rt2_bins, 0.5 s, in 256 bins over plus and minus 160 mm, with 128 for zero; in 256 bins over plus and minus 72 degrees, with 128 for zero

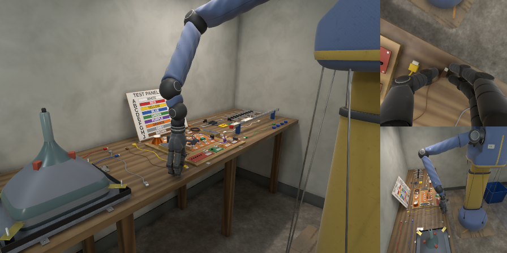R 412 -579 746, 0 0 -100, 84 54 0, 24, tips 0 -24 177, 15 22 178, -15 22 178. Base. Camera 960 195 1232, -59 -75 -29, -78 62 0

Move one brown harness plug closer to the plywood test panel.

0 128 128 123 128 128 128 216 128 128 128 128 128 128 128 128 128 128 128 128
